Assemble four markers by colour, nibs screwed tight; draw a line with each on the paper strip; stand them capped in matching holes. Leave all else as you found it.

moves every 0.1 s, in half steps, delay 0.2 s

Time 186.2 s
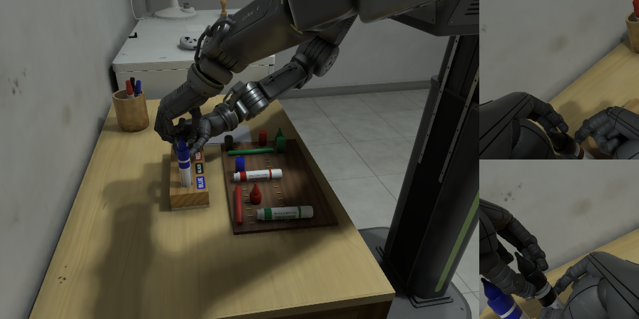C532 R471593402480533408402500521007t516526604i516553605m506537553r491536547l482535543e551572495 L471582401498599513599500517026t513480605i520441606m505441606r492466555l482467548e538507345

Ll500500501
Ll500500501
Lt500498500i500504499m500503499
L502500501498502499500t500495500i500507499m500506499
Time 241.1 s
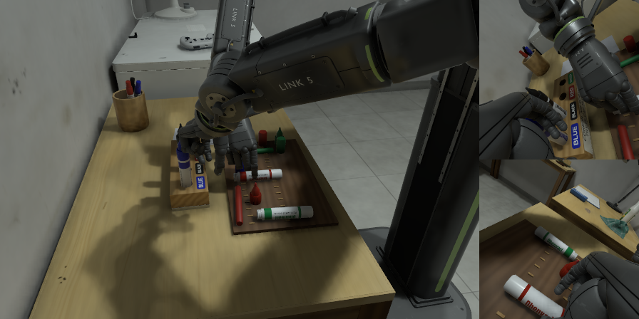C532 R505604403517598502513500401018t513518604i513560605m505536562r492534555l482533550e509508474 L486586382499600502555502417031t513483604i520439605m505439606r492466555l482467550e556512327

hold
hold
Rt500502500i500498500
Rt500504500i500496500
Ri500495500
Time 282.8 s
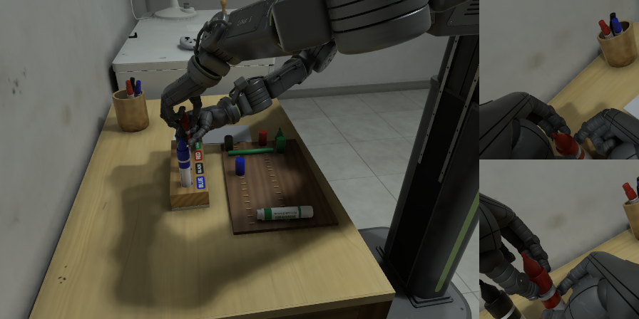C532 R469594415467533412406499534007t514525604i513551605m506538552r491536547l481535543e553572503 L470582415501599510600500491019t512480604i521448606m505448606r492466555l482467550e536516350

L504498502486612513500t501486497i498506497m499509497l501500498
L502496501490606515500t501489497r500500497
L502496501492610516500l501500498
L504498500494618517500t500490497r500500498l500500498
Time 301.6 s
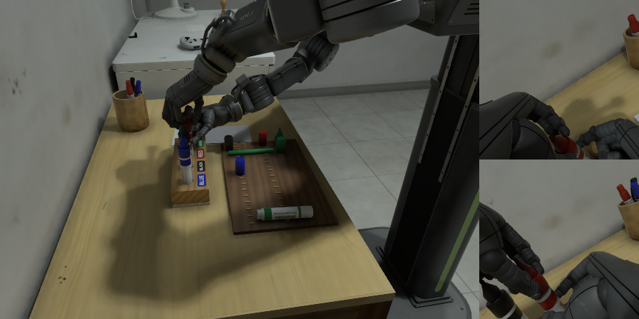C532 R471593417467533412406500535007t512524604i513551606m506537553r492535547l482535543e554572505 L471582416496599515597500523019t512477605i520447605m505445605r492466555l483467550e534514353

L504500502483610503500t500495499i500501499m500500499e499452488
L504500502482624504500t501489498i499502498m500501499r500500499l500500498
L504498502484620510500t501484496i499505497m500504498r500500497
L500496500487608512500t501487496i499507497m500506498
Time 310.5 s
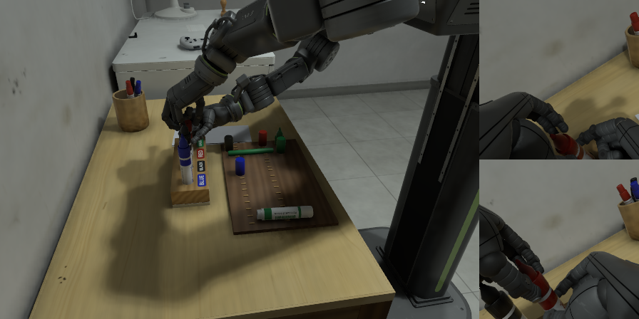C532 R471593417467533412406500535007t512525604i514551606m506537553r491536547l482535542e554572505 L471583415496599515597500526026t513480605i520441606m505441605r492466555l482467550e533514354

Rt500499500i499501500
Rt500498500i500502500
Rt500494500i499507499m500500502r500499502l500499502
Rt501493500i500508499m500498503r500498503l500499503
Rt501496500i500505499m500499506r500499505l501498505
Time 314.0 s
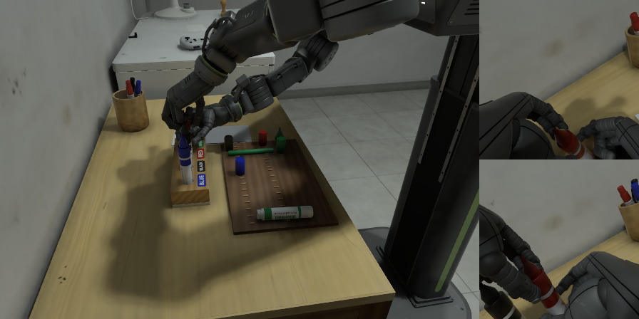C532 R471593417467533412406499535013t513521604i513557605m505536562r491534555l482533550e553572506 L471583415496599515597500526026t513480605i520441606m505441605r492466555l482467550e533514354

Rt500503499i500496499
Rt502517494i503482493m500500499r500500499l500500498
Rt503530487i506471485m500500497r500500497
Rt504535482i507467480l501500498
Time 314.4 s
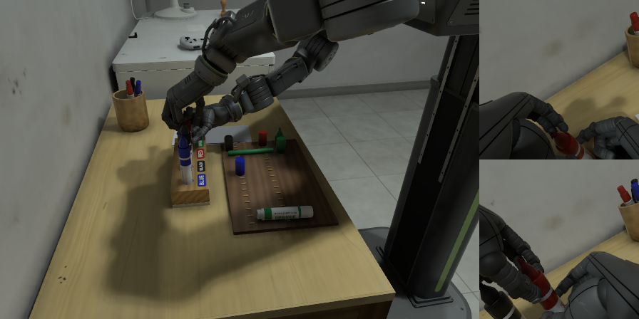C532 R471593417467533412406499535009t513523605i513553606m505536562r491534555l482533550e553572506 L471583415496599515597500526026t513480605i520441606m505441605r492466555l482467550e533514354

Ri507468481m500500497r500500498l501501498
Rt505535482i507467481m500500497r500500498
Rr500500498l500500498
Rm500500497r500500498l500500498
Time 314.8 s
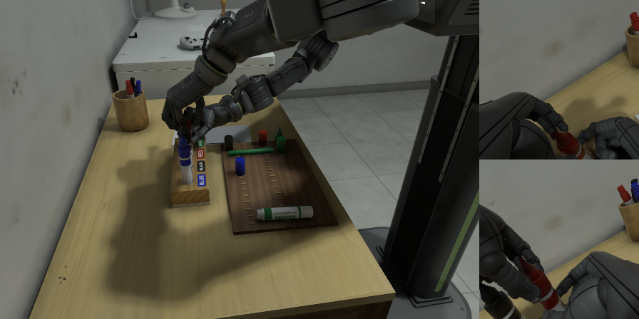C532 R471593417467533412406499535006t513526604i513552605m505536559r491534553l482533548e553572506 L471583415496599515597500526026t513480605i520441606m505441605r492466555l482467550e533514354

hold
Ri507466480m500500498r500500498l500501498
Rm500500498r500501498 Lt500495500i500506500m500504500
L502498501499504502500
L502498501499508502500t500495500i500507500m500505500
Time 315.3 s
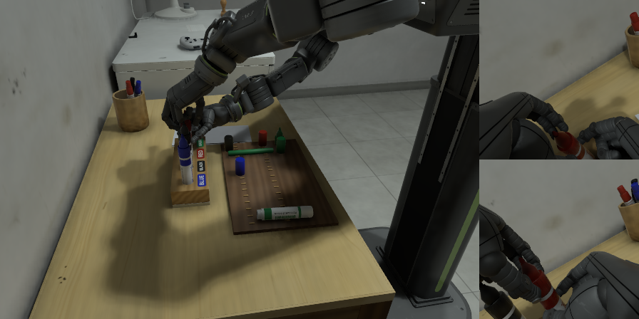C532 R471593417467533412406499535006t513526604i513552605m505537555r492534549l482534544e553572506 L471583415496599515597500526026t513480605i520441606m505442605r492466555l482467550e533514354

Rm500501499r500501499l500501499 L502498501497516501500t500496500i500502499m500505500
L502500501496534500500t500501500m500505500e503484490
L501500503489570499500m500505500
L500500504484602501500t500495499i499504500m501500500
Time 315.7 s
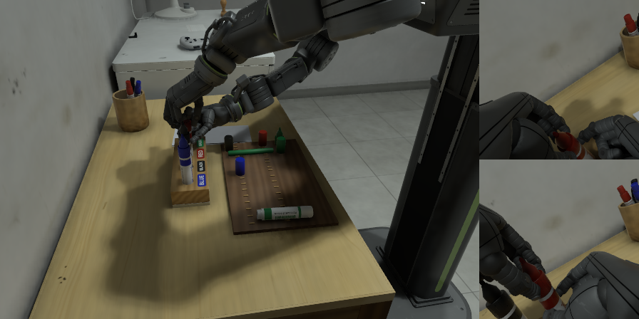C532 R471593417467533412406499535006t513526604i513552605m505537553r492535548l482535543e553572506 L471583415496599514598501520017t513476605i520446606m505448605r492466555l482467550e534513353

L502498505482620504500t500489497i499506499m500502498r500500499l500500499e497442496
L503498504485622508500t501484495i499509497m500505497r500500497l501500498
L501496503487610512500i499510497m500508497e490454515
L499496502489596512500t503487496m500509496r500500498l501499498
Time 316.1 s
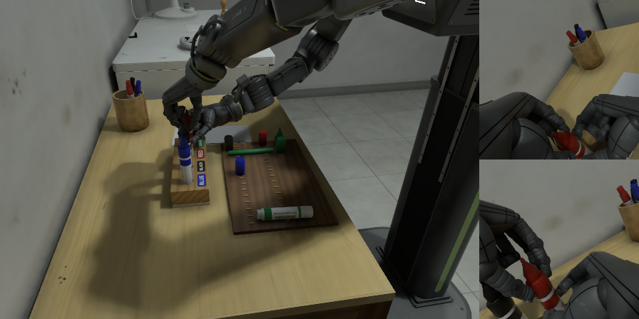C532 R471593417467533412406499535007t512525604i513551605m505538553r492535548l482535543e553572506 L471583416502600505593500463015t512474604i520445606m505448605r492466555l482467549e534507351

L501496503491592513500t504487496i498510497r500500498l501500498
L504498502492602516500m499507497r500500498l500500498
L506498501495614518500i498510497r500500498l500500498
R500500500 L506498501496626521500
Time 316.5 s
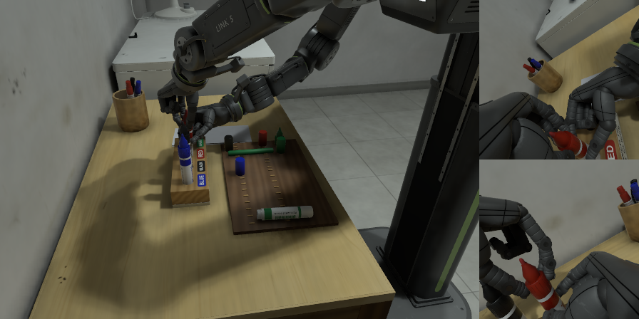C532 R471593417467533412406499535007t513525604i513551605m505538553r492535548l482535543e554571505 L471583416497600498557500418013t512474604i520446606m505450605r492466552l483467547e533504352

L506498501500632522500m500504498r500500498l500499498
L506498501504634522500
L505498498507626522500e466524588
Ri507468481r500501499 L504498500506590514500r500499499l500499499
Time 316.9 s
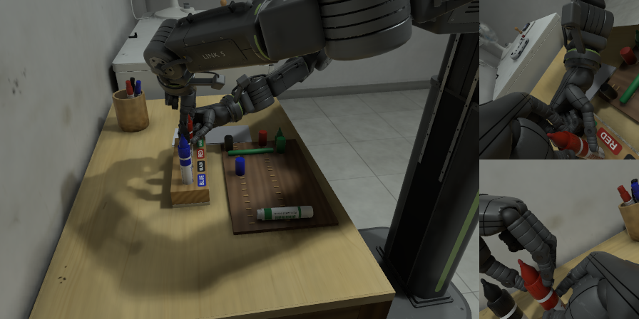C532 R471593417467533412406499535007t513525604i513551605m505538553r492535548l482535543e554571505 L470583416485599502489501401013t513474604i520446606m504451604r492467549l482466544e534519355

L504498500503550508500
hold
R503498499 L503498499500496500500t498486495i498512496m501501499r499499499l500499499
L503498499
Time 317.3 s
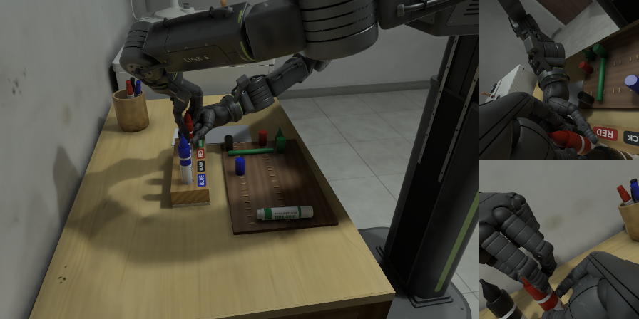C532 R471593417467533412406499535007t513524604i513550605m505537553r492536547l482535543e554572506 L470583416481597515444502417013t515474604i520445606m504452604r492466548l482465543e530522367

hold
hold
hold
L504498500498488499500t499490497i499509497m500502499r500499500
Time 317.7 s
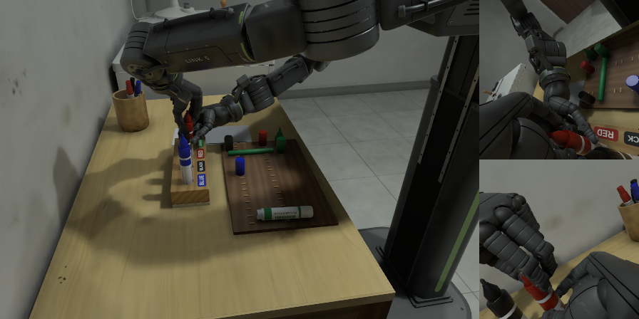C532 R471593417467533412406499535007t513524604i513551605m505537553r492536547l482535543e554572506 L470583416481597514446502416013t514473604i520445606m505451604r491465547l482465543e530522366

L504498500497472496500t500497499i500503499m500501500
L502498501496438491500t500501500i500499500m500499500r500501500
Rt506536481i507469482 L502498501494406486500t500501500i500499500m500498500r500501500e522480435
L502498501496382482500t500501500i500498500m500497500
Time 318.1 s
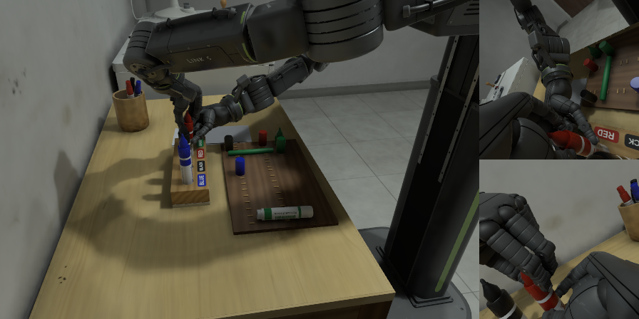C532 R471593417467533412406499535007t513525604i513551605m505537553r492536547l482535543e554572506 L470583416482598511455502411014t514475604i520445606m505451604r491464547l482465543e531522364

L503496504500374482500t501502500i500498500m500497500
L503496504504378484500t501504500i500496500m500496500e505434464
L501496503507388486500
L502498501511398488500
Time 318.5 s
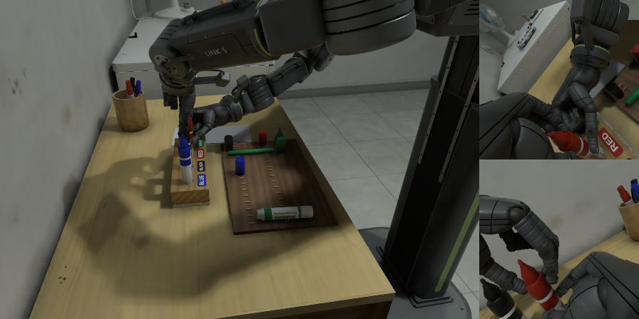C532 R471593417467533412406499535007t513525604i513551605m505537553r492536547l482535543e554572506 L470583416489599497519500402020t514477604i520442606m505448604r491465547l482465543e534517354

L503498499513404488500i499500500m500498500r500500501l500501501e495454506
L504498500513406488500t499500500i500501500m500497501r500501503
L503498499514398491500
L498498499516386495500r500501503l501501504
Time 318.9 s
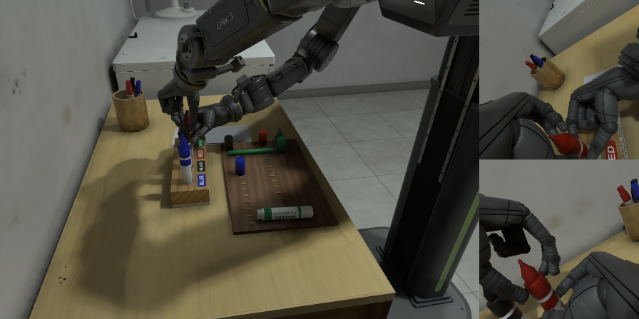C532 R471593417467533412406499535007t513525604i513551605m505537553r492536547l482535543e553572506 L471583416498600498571500430025t514480604i519440606m505445604r491465548l481465543e533504353

L499500497519376498500t499500500i500501500m500499500r500500505l501501503
L499500497521370499500m500499500
L500500496517394502500l500500501e494544524
L501498498510436503500r500500502l500500501
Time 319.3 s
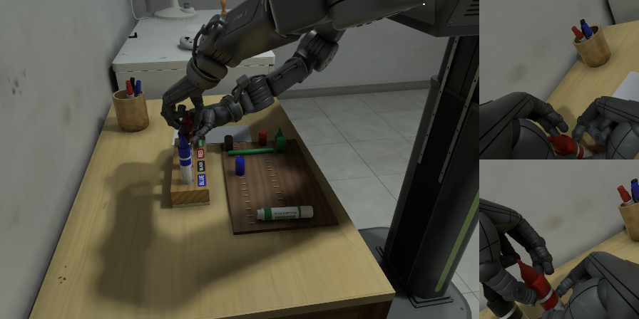C532 R471593417467533412406499535007t513525604i513551605m505537553r492536547l482535543e553572506 L471584416501600508599500488026t513480604i520441606m505442605r492467553l482466546e534510352

L501498498504472502500l500500501
Ll500500501
Ll500500501
Ll500500501
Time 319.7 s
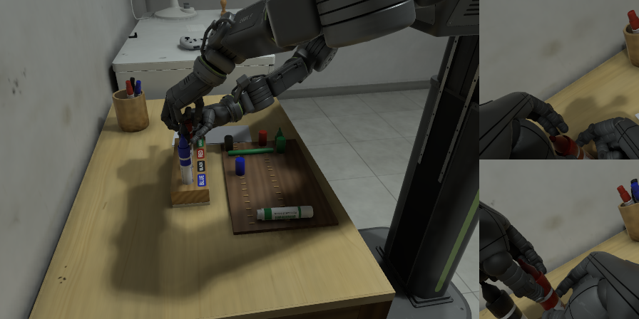C532 R471593417467533412406499535007t513525604i513551605m505537553r492536547l482535543e553572506 L470584416496599514597500525026t513480604i520441606m505442605r492466555l482467548e533515354

Lt500497500i500505500m500503500l501501502
L502500501500504500500t500495500i500506500m500505500
L502498501498508499500t500501500i500506500m500505500
L502498501498514499500t500501500i500507500m500505500
L502498501496524500500i500506500m500505500
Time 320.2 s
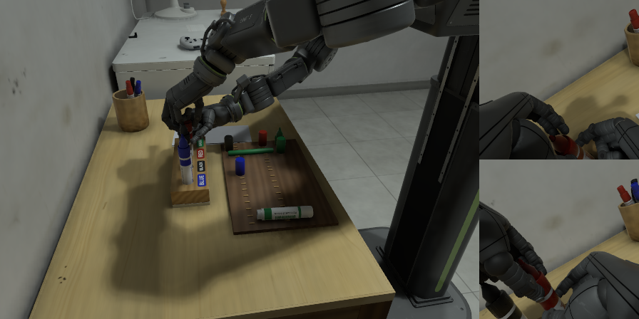C532 R471593417467533412406499535007t513525604i513551605m505537553r492536547l482535543e553572506 L470584416496599513597500525022t513479605i520445606m505444605r492466556l482467550e533515354

L502498501494538499500i500507499m500505500
L502498501493552501500t500498500i500503499m500501500
L502498501491562500500t500491498i499504498m500502498r500500499e506478485
L502498501490566502500t500485496i498506497m500504497r500500497l500500498
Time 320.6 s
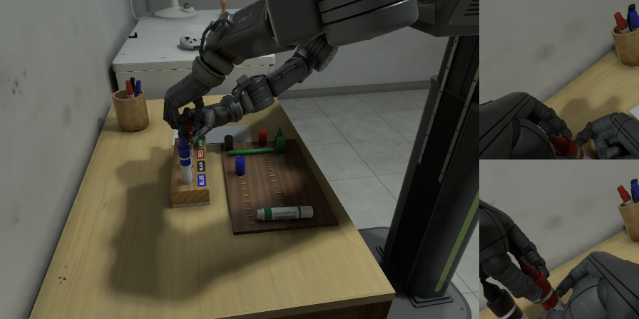C532 R471593417467533412406499535007t513525604i513551605m505537553r492536547l482535543e554572506 L470584416498599512599500516018t513481605i520451606m505449606r492467556l482468550e534514353

L504498502490566502500t500483495i498509497m500506497e497466496
L504498502492566503500t499485496l501500498
L504498502492566503500t498488497i498509497m500505498r500500498l501500498
L504498500492566503500t497488497r500500498
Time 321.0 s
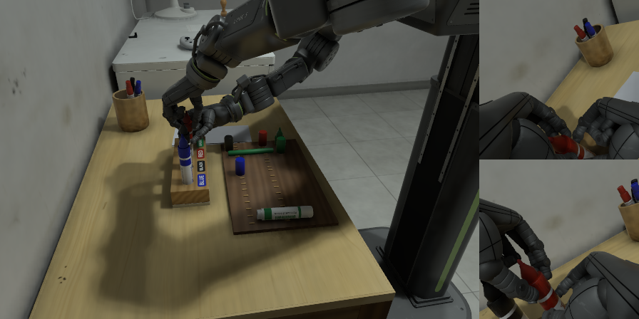C532 R471593417467533412406499535007t513525604i513551605m505537553r492536547l482535543e554572505 L471584416501600506597500476015t514478604i520451606m505450605r492467553l482467548e534511351

L504498500493566505500t497486496i498510496r500500498l500500498
L504496500494564508500t497486496r500500498l500500498
L504496502495550506500r500500498
L504498500495538504500r500500498l500499498
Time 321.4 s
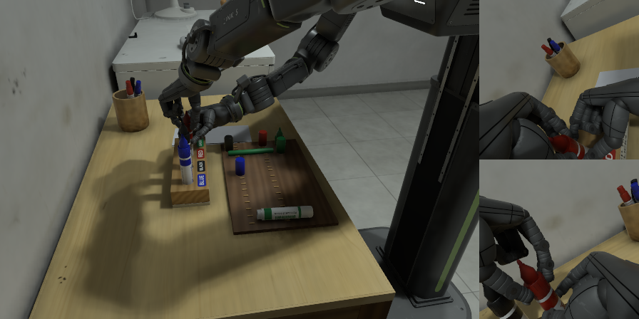C532 R471593417467533412406499535007t513525604i513551605m505537553r492536547l482535543e554572505 L471584416501600500581499441015t514478604i520450606m506450605r492467551l483467546e533505352

L504498500496528503500
R502498501500500500500 L504498502500498500500
Lt495487496i498511496r500499499l500499499
hold
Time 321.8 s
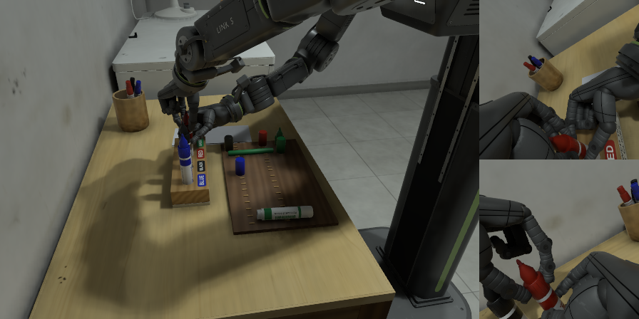C532 R471593417467533412406499535007t514525604i513551605m505537553r492536547l482535543e554572505 L471584416497600498563500423015t516477604i520450606m505451605r492467549l482467544e534506352

L504498500500498500500
hold
Rt504536481 Lt495487496r500499499l500499500
L504498500499516502500
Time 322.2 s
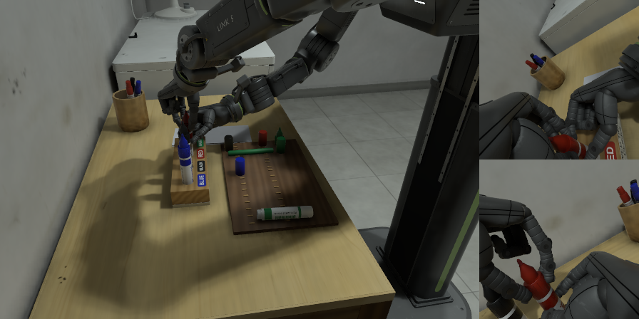C532 R471593417466533412406499535007t514525604i513551605m505537553r492536547l482535543e554572505 L471584416498600498567500426015t515478604i520450606m505451605r492466548l482466543e533505352

L505498503495538504500
L505498503495556506500
L506498501496564507500t494487496r499499500
L507498499498566508500
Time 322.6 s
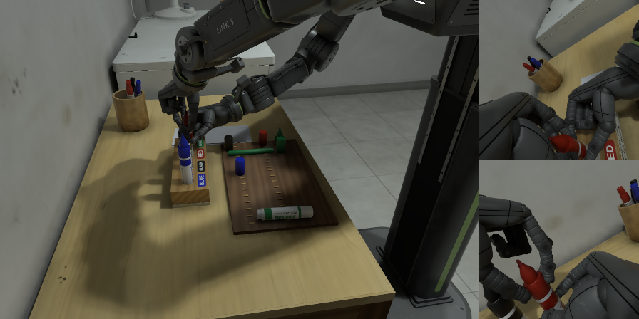C532 R471593417466533412406499535007t514525604i513551605m505537553r492536547l482535543e554572505 L471584416497600498561500421015t515478604i520450606m505451605r492465547l482465543e534507352

L507498499497566510500
L507498499497566510500
L505498498497568510500
L506500496500568509500t501489497i498513495m500503499e491524531
